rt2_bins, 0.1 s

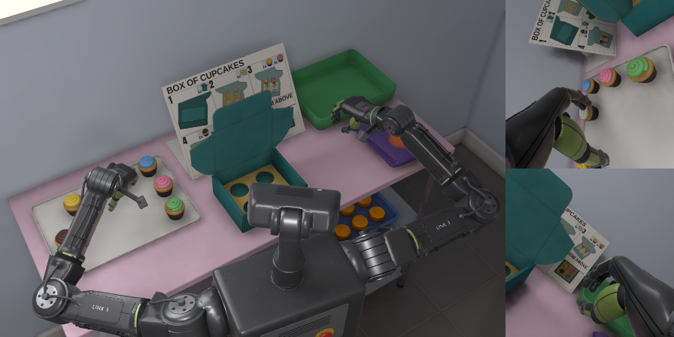R 503 -385 207, 40 13 -91, 87 27 42, 22, tips 15 28 125, 24 65 125, 6 65 126, -10 40 66, -21 39 59. L 560 255 123, 26 22 -94, -71 71 -3, 86, tips 15 4 124, 23 -97 125, 7 -97 126, -10 -41 66, -21 -39 59. Base. Camera -599 313 1422, 63 -24 -74, -37 -93 -1

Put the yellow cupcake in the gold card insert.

0 128 128 128 128 128 128 196 128 128 128 128 128 128 128 128 128 128 128 128 128 128 128 141 146 125 130 126 127 25 128 128 128 128 128 128 128 128 128 128 128 128 128 128 128 128 128 128
